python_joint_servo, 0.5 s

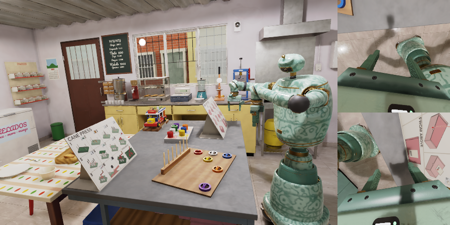R joints 100 66 -82 125 138 -120 36, 394 -281 1025, -1 1 -100, 90 -43 -1, 76. L joints 100 44 -81 121 137 -120 83, 408 167 1029, 0 -1 -100, -58 -82 1, 76. Torso joints 304. Base. Camera 971 1429 1413, -1 -98 -21, -100 2 -7
right.servo_j([1.751, 1.150, -1.430, 2.186, 2.406, -2.099, 0.634])
right.gripper.move(0.076)
left.servo_j([1.753, 0.776, -1.422, 2.114, 2.399, -2.099, 1.447])
left.gripper.move(0.076)
torso.move(0.304)
base.move(0.000, 0.000, 0.000)

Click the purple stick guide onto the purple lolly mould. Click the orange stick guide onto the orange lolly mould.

right.servo_j([1.751, 1.151, -1.430, 2.184, 2.406, -2.099, 0.632])
left.servo_j([1.753, 0.774, -1.422, 2.112, 2.399, -2.099, 1.447])
base.move(0.054, 0.155, -0.122)
